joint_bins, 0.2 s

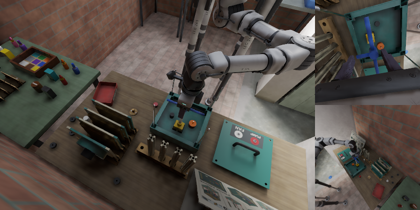R joints -55 97 86 109 82 92 35, 712 -1 226, 0 0 -100, -100 -1 0, 67. Torso joints 669. Base. Camera 1059 35 748, -50 -22 -84, -45 89 3

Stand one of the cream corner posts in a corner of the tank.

130 134 121 121 121 134 132 84 128 128 128 128
